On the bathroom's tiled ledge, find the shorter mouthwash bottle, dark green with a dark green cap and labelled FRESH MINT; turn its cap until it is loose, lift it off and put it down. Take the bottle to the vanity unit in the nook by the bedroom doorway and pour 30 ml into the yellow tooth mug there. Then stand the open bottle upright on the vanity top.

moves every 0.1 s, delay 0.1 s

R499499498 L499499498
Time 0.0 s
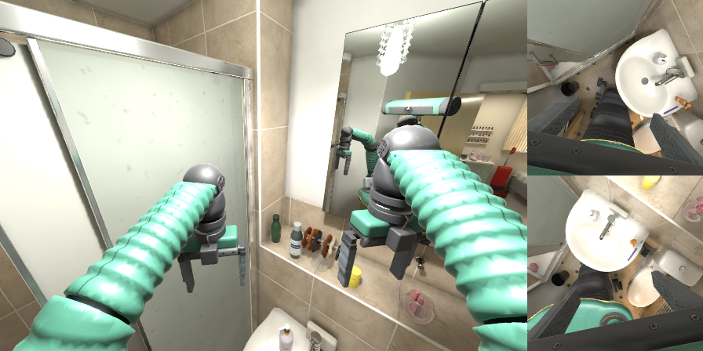C520 R551584318500600500599500514110e544556251 L468602328500600500599500514110e452562256

B500499496
B500498485
B501496471
B501494457
B501492446
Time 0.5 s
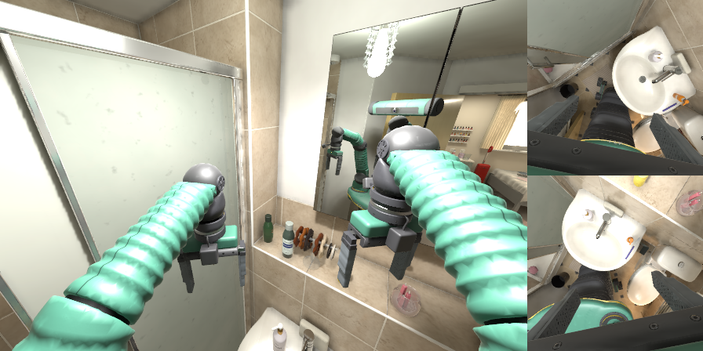C520 R551584318500600500599500514110e545556252 L468602328500600500599500514110e452562255

B501491437
L504498499 B501491431
B501490429
B501490430
B501491434
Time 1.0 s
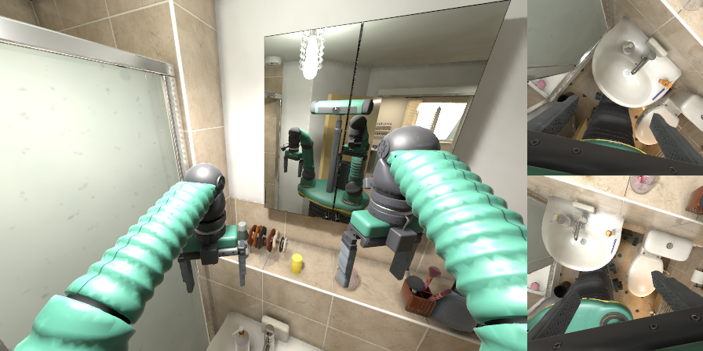C520 R551584318500600500599500514110e543556252 L468602327500600500599500514110e450562255

R499498498 B501492441
B501493451
B500495464
B500497478
hold
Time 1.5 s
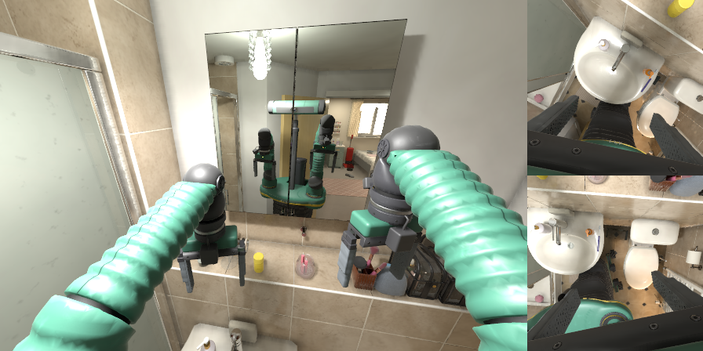C520 R551584318499600500599501514110e543556251 L467602327499600500599501514110e450562256

hold
hold
hold
hold
hold
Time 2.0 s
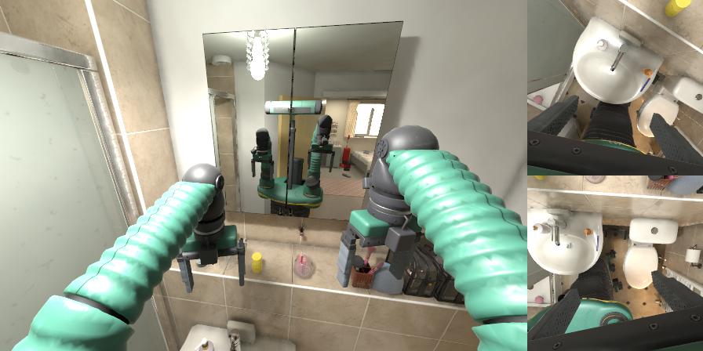C520 R551584318500600500599500514110e545556251 L467602328500600500599500514110e452562256

hold
hold
hold
hold
L493503507503498501500
L487509518507496502495
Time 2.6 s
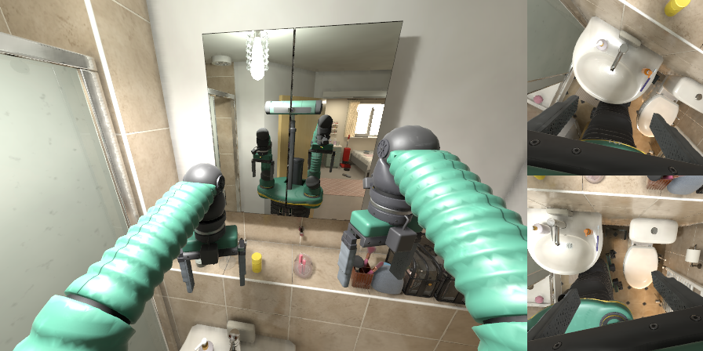C520 R551584318500600500599500514110e544556251 L467602328500600500599500514110e452562256

L481514528511493503500
L476517535514492504497
L471518539516492505500
L466517541518492506496
L464516540519492506500
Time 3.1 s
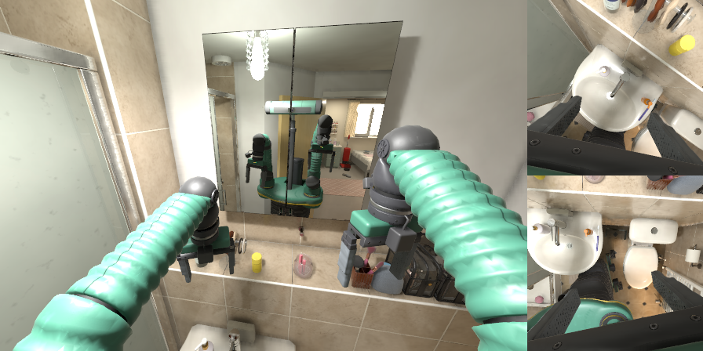C520 R551584318500600500599500514110e544556251 L456611345491597521596503527098e450561255

L462515539519493505496
L461512537520495505500
L461510535520496506496
L461509532520497506500
L463507529521498505495
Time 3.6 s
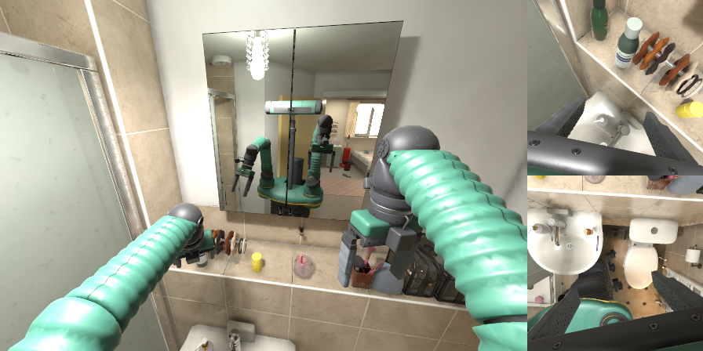C520 R551584318500600500599500514110e544556251 L438618364480586547593501537090e448560253

L466505524521500505500
L469504519521502504495
L474503514520505503500
L477503510520506502493
L474504512518505502500
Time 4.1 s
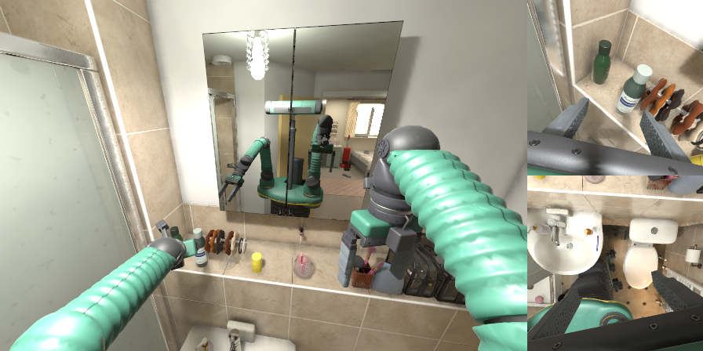C520 R551584318500600500599500514110e544556251 L421622376475563574593495535080e446559250

L470506517516504503488
L462509523514504505500
L458512526511505506489
L461518524507508506500e487520539
L470522518504510506495e483521534
